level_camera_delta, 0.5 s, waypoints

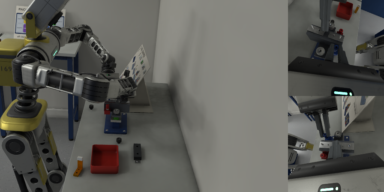R -66 675 1417, -22 64 73, 96 0 29, 0. L -119 691 1464, 12 65 -75, -99 0 -16, 14. Base. Camera 821, 4 42 91, 100 -8 0

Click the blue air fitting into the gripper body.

R500500500 L500510500500500500486 B500500500
